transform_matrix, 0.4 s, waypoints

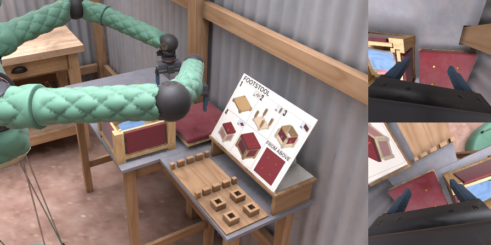R 828 -177 218, 0 -1 -100, -98 22 0, 98. L 863 103 208, 0 0 -100, 98 -19 0, 96. Base. Camera 38 -1471 1103, 42 73 -53, 87 -50 1
right matrix: -0.218 -0.976 -0.004 0.828 -0.976 0.218 -0.007 -0.177 0.008 0.003 -1.000 0.218; gripper: 0.098
left matrix: 0.190 0.982 -0.004 0.863 0.982 -0.190 -0.002 0.103 -0.003 -0.004 -1.000 0.208; gripper: 0.096
base: 0.000 0.000 0.000

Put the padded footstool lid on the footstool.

right matrix: -0.044 -0.999 -0.002 0.859 -0.999 0.044 -0.001 -0.170 0.001 0.002 -1.000 0.202
left matrix: 0.037 0.999 0.003 0.885 0.999 -0.037 0.000 0.102 0.000 0.003 -1.000 0.203; gripper: 0.100
